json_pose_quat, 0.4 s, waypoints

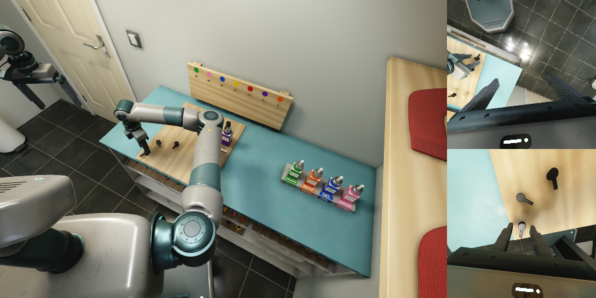R 577 21 56, 0 0 -100, -80 -60 0, 47. L 640 291 306, 0 0 -100, 0 100 0, 128. Base. Camera -26 -279 894, 56 -9 -82, -11 -99 4
{"right": {"position": [0.577, 0.021, 0.056], "rotation": [0.003, 0.894, -0.449, -0.001], "gripper": 0.047}, "left": {"position": [0.640, 0.291, 0.306], "rotation": [0.001, 0.000, -1.000, 0.001], "gripper": 0.128}, "base": [0.000, 0.000, 0.000]}

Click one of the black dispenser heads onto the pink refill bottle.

{"right": {"position": [0.577, 0.019, 0.026]}, "left": {"rotation": [0.001, 0.000, -1.000, 0.000]}}
